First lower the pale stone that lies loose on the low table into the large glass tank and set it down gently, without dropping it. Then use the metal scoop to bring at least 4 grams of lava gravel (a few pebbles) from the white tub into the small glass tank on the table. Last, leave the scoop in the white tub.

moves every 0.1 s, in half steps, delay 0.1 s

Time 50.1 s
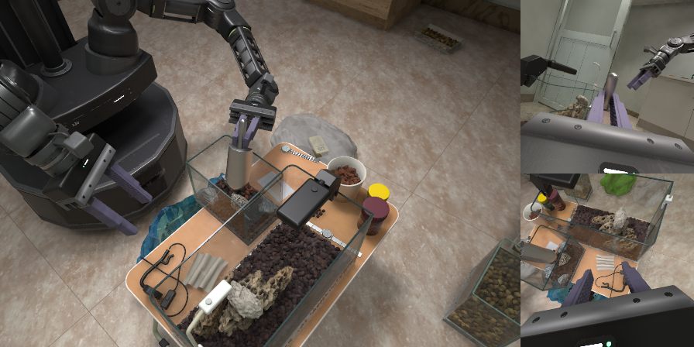C550 R443634339548587492483500401057e346548392 L486644394483468407403489522014e462644531

L511506523465492524500
L508510520468492522500
L507510516473494517500e473552476
L502506511480496513500e487528480
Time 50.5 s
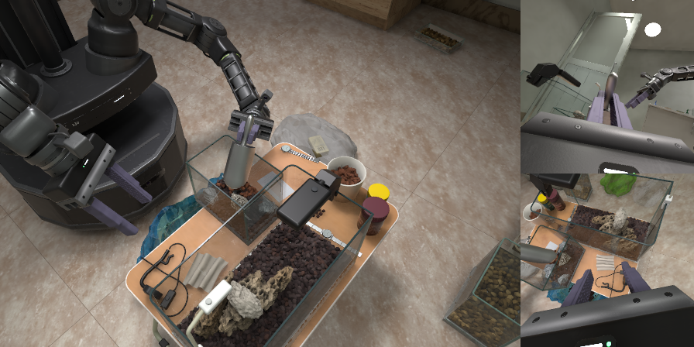C550 R443634339548587492483500401057e346548392 L488647399495445417405478520014e454660527

L501504507487496509500e493514487
L500502503493498504500
hold
hold
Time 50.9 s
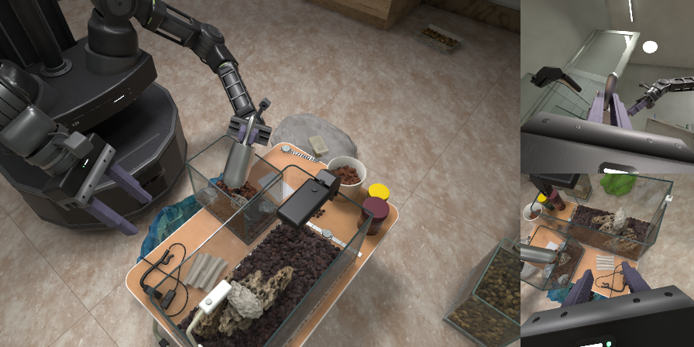C550 R443634339548587492483500401057e346548392 L488648400499439420405475521014e453662525

hold
hold
hold
hold
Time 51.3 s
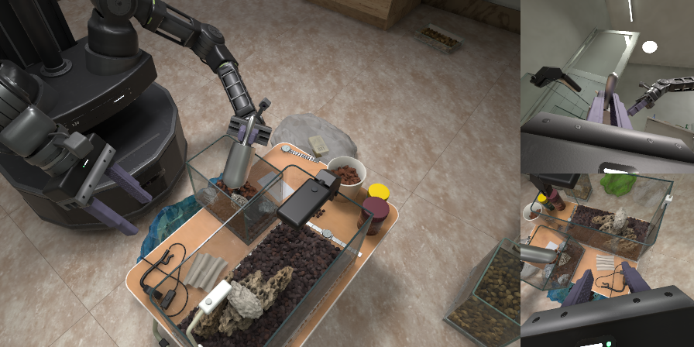C550 R443634339548587492483500401057e346548392 L488648400499440420405475521014e453662525

hold
L497490497507500496500
L495482491516502491500
L491472484526504484500
L488466478535504479500
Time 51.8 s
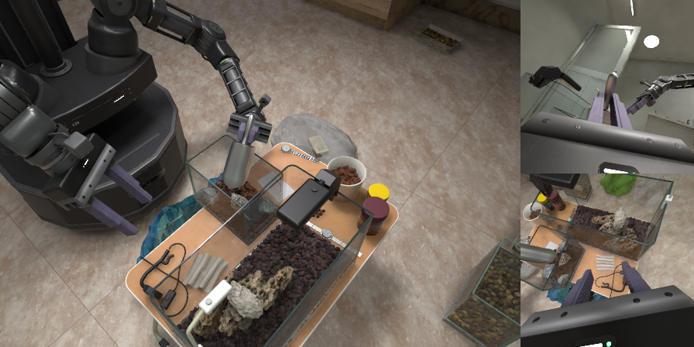C550 R443634339548587492483500401057e346548392 L488645398495447415404478520014e456655529

L484466474542506472500
L480466470546506470500
L477470467548506469500
L477474467548506469500
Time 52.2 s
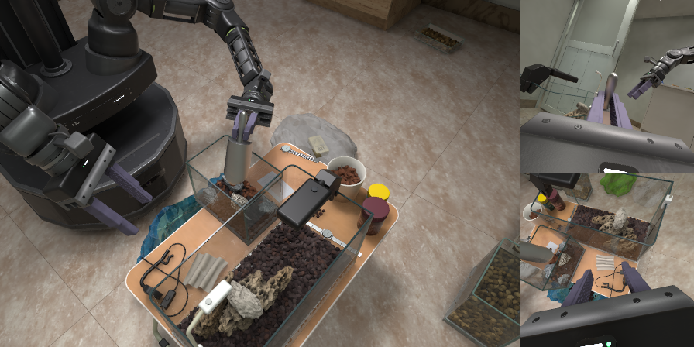C550 R443634339548587492483500401057e346548392 L484638392483479404402492518014e466628534

L477468467548506469500
L477462470546506468500
L477460472546506468500
L487460474545506466500
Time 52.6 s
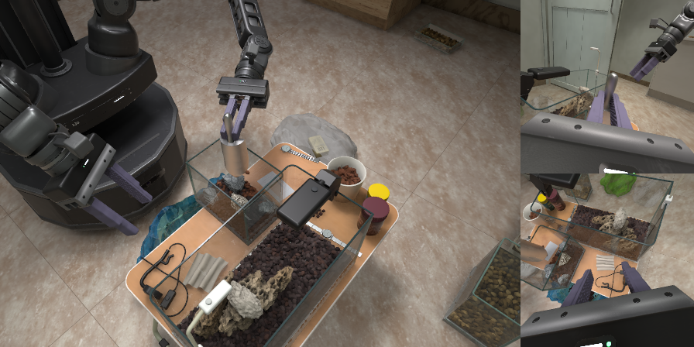C550 R443634339548587492483500401057e346548392 L479631385479520404403509523014e466588525

L525470477538500470500
L566482480526494478500
L594494483513490485500
L609504485506486489500
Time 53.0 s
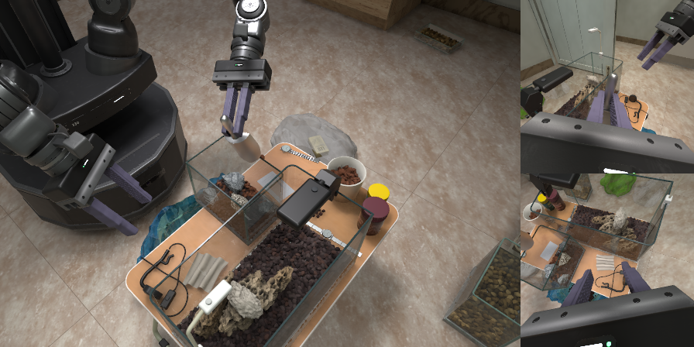C550 R443634339548587492483500401057e346548392 L488626379486546412406521526014e460570510

L615508488503486492500
L614510490502486493500
L613516493500484494500
L613524498500484494500
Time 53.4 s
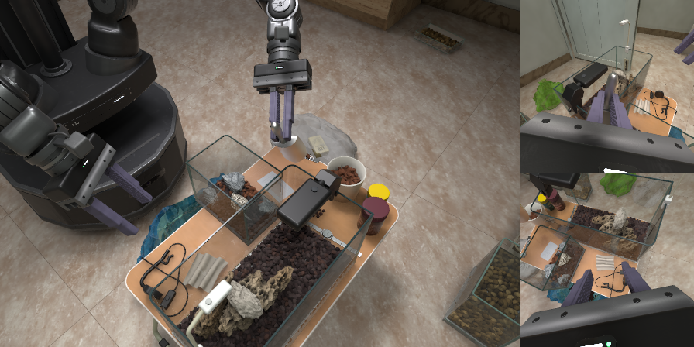C550 R443634339548587492483500401057e346548392 L513628377497549413405526517014e465578500

L604544512499486499500
L594562524496486501500
L578570531493488501500
L561570530493490501500
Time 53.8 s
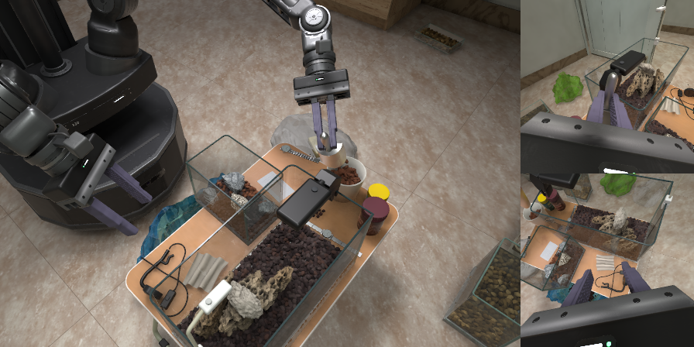C550 R443634339548587492483500401057e346548392 L535639380507548413404526507014e470592496

L537568522494492503500
L516566515494496503500
L507562510494500503500
L504558507496500501500
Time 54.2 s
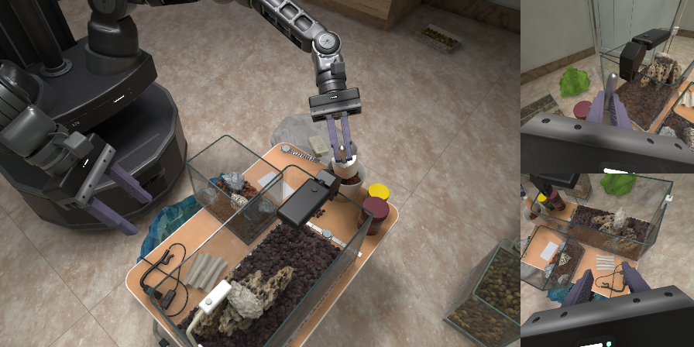C550 R443634339548587492483500401057e346548392 L543655384509544411403525502014e473605496

L503548506500500500500
L501538507506500497500
L500530506510500496500
L498526504511500495500
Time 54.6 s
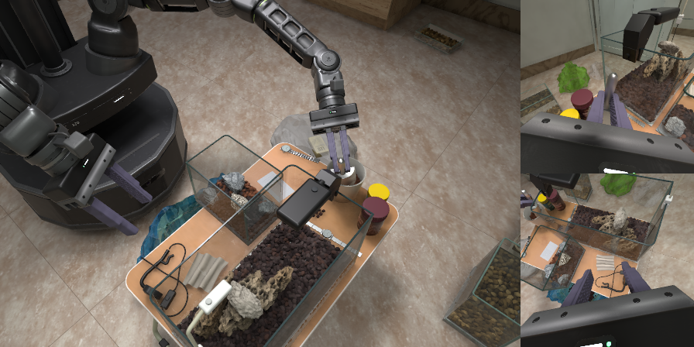C550 R443634339548587492483500401057e346548392 L544665386509545411403526503014e473609495

L500520503513500493500
L499516501514500495500
L499514501513500496500
L498512504511498495500
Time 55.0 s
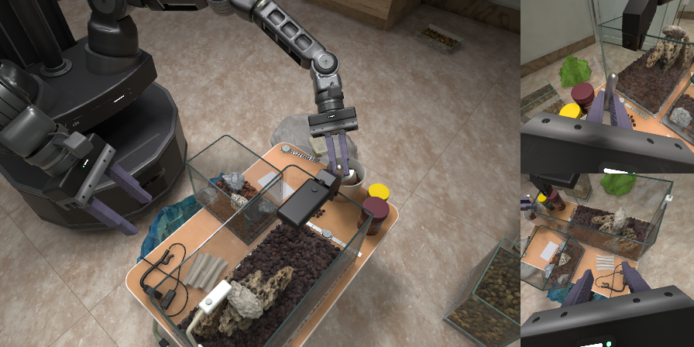C550 R443634339548587492483500401057e346548392 L544668386512553416405530505014e472607493

L498512504511498495500
L500510503510500496500
L500506503507500499500
hold
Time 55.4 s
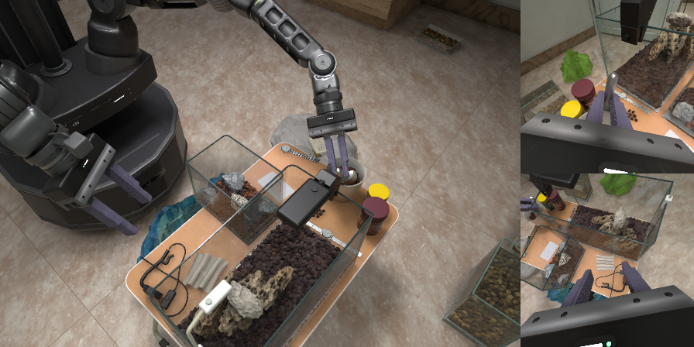C550 R443634339548587492483500401057e346548392 L544670386514557419406532507014e472604491

hold
L497502503
hold
hold
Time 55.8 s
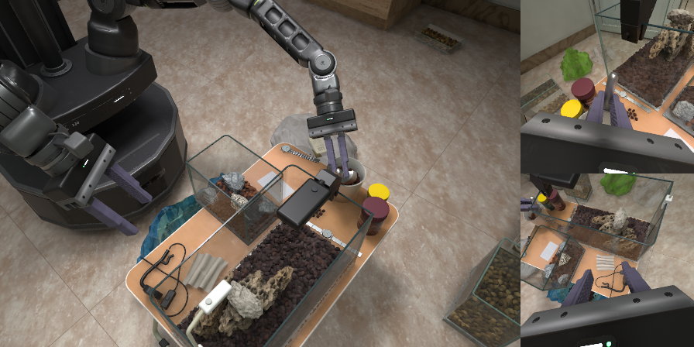C550 R443634339548587492483500401057e346548392 L544670386514558420406533507014e472604492

L499502501
hold
hold
hold
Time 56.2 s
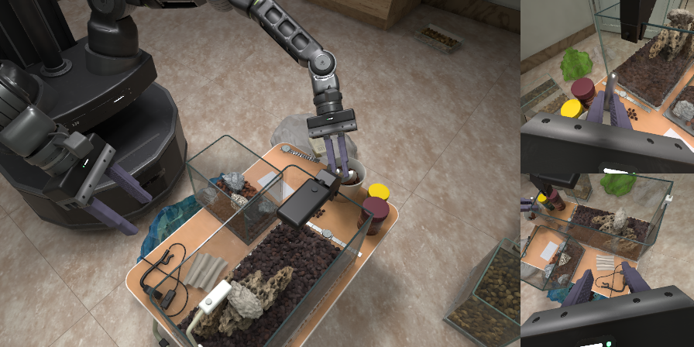C550 R443634339548587492483500401057e346548392 L544670386514558420406533507014e472604491

hold
L499502501500500500528
hold
hold
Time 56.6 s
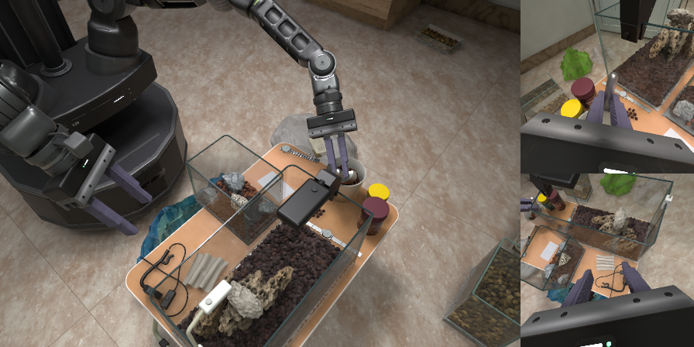C550 R443634339548587492483500401057e346548392 L544670386514558420406533507014e472604491

hold
hold
hold
hold
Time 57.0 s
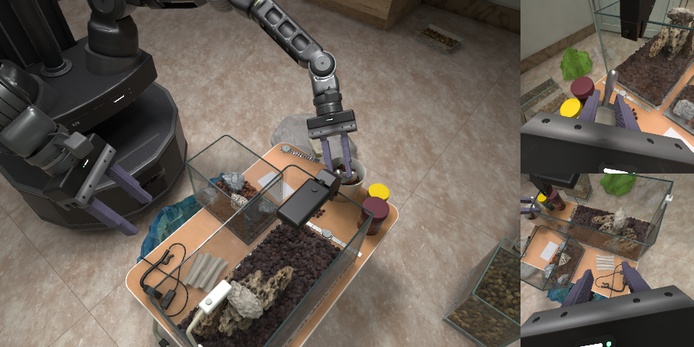C550 R443634339548587492483500401057e346548392 L544670386514558420406532507039e472604492

hold
hold
hold
hold
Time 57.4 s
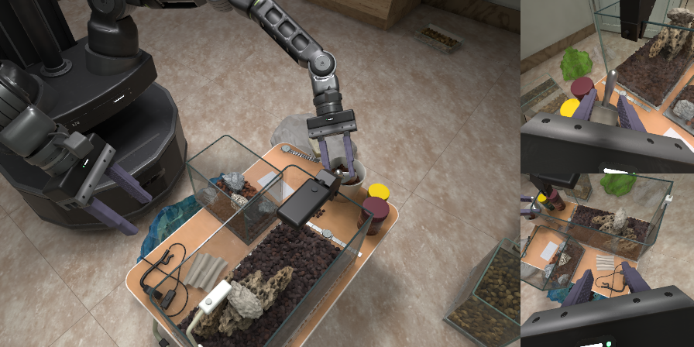C550 R443634339548587492483500401057e346548392 L544670386514558420406532507042e472604491

hold
L500496503
L497488514
L493476528
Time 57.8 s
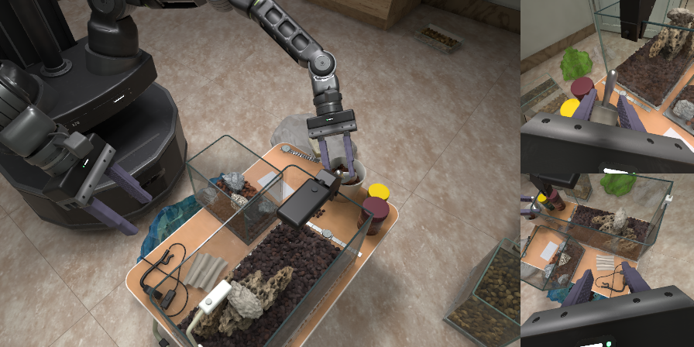C550 R443634339548587492483500401057e346548392 L544670387514558420406532507042e472603493

L490468539
L486464549
L477458557
L467454561
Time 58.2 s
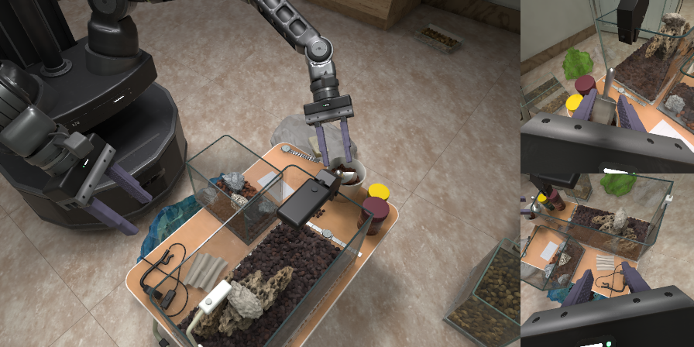C550 R443634339548587492483500401057e346548392 L541663396514558420406533507042e471593505

L464454561
L466458557
L473468542
L481480526
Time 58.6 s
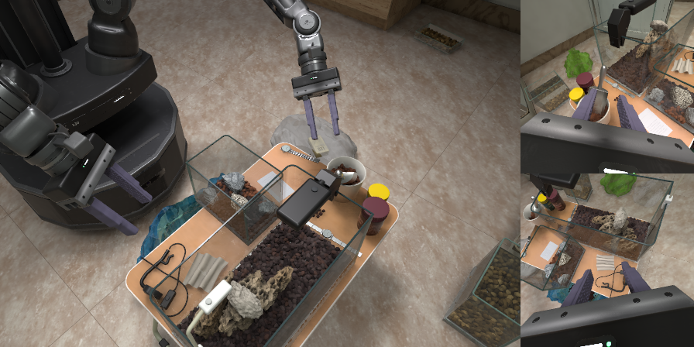C550 R443634339548587492483500401057e346548392 L534654409515558420406533507042e465582517

L490490512e493486504
hold
hold
L499498501
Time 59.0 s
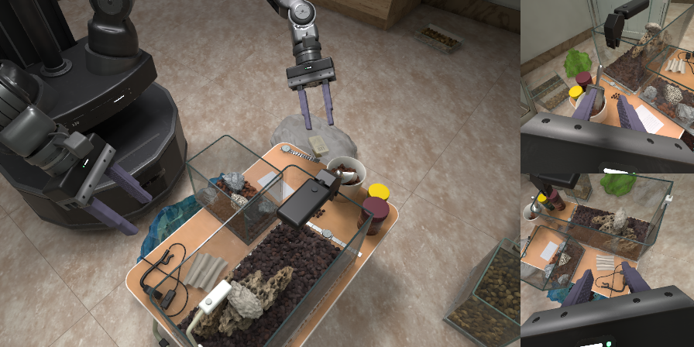C550 R443634339548587492483500401057e346548392 L532652412514558420406532507042e464580518

hold
hold
hold
hold
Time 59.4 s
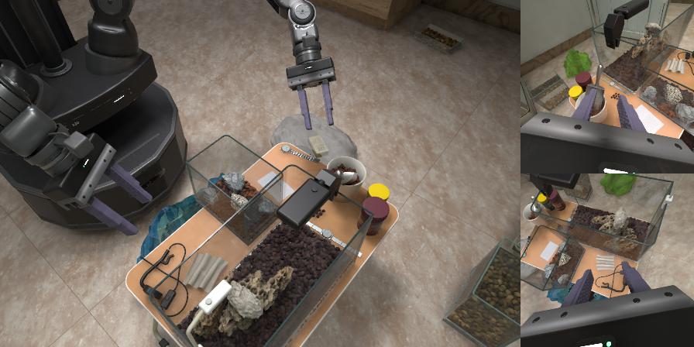C550 R443634339548587492483500401057e346548392 L532652412514558420406532507042e464580518

hold
hold
hold
hold
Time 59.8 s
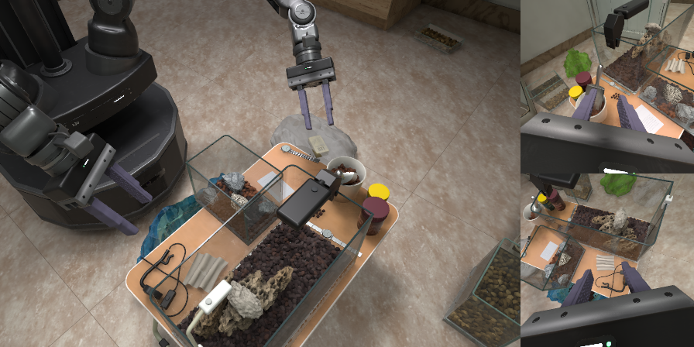C550 R443634339548587492483500401057e346548392 L532652412514558420406532507042e464580518

hold
hold
hold
hold
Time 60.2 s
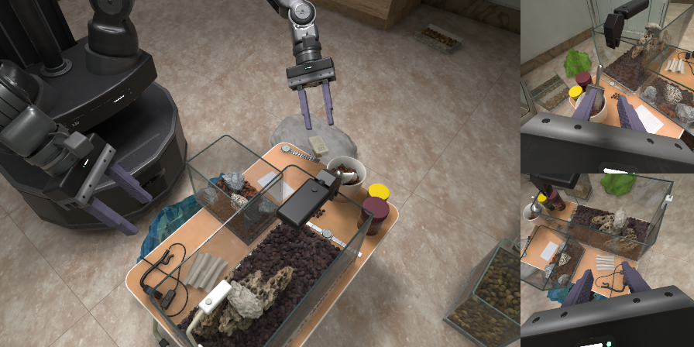C550 R443634339548587492483500401057e346548392 L532652412514558420406532507042e464580518

hold
hold
hold
hold
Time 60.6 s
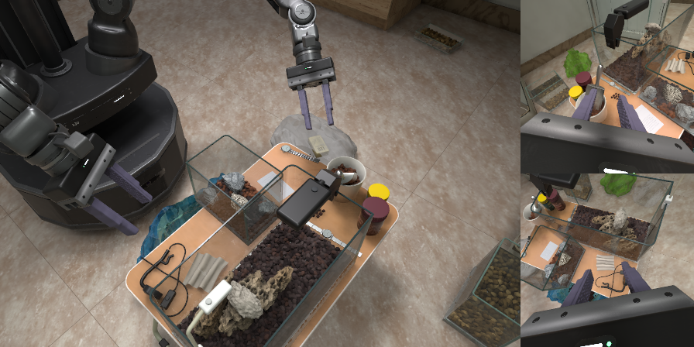C550 R443634339548587492483500401057e346548392 L532652412514558420406532507042e464580518

hold
hold
hold
hold
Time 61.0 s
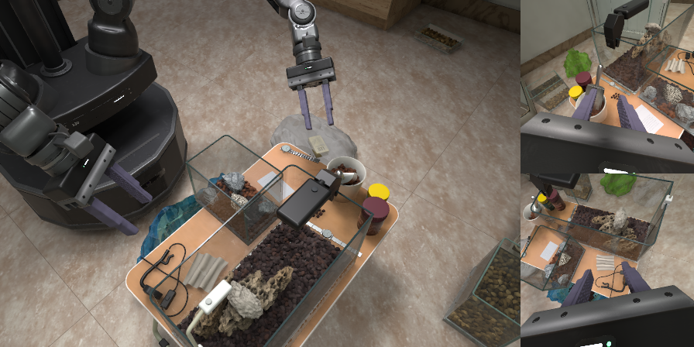C550 R443634339548587492483500401057e346548392 L532652412514558420406532507042e464580518

hold
hold
hold
hold
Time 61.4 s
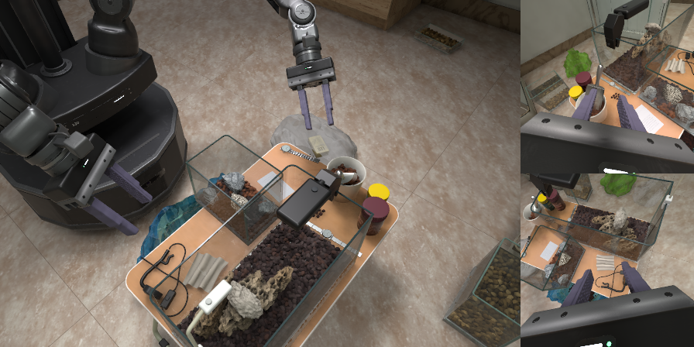C550 R443634339548587492483500401057e346548392 L532652412514558420406532507042e464580518

done
